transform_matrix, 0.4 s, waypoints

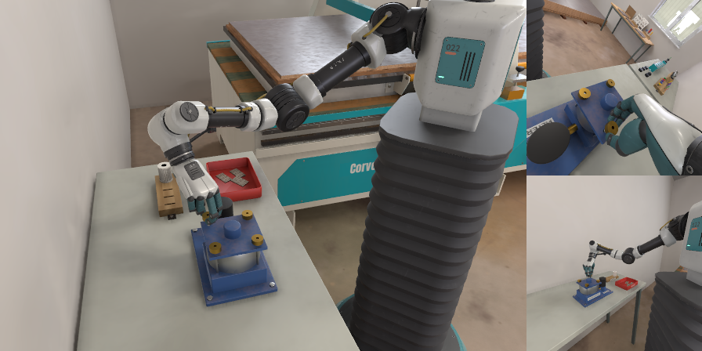R 513 -420 156, 0 0 -100, 30 95 0, 17, tips 14 32 123, 24 63 125, 5 63 125, -10 43 56, -22 41 51. Base. Camera 1114 103 754, -72 -44 -53, -52 86 -1
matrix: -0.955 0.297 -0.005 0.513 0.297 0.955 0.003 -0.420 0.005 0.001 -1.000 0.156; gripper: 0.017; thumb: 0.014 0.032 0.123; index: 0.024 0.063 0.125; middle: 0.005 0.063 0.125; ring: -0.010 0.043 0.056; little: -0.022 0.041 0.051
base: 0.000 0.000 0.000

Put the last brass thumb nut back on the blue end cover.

matrix: -0.955 0.298 -0.003 0.513 0.298 0.955 0.002 -0.420 0.004 0.000 -1.000 0.144; gripper: 0.002; thumb: 0.017 0.061 0.111; index: 0.022 0.049 0.120; middle: 0.005 0.048 0.118; ring: -0.011 0.043 0.055
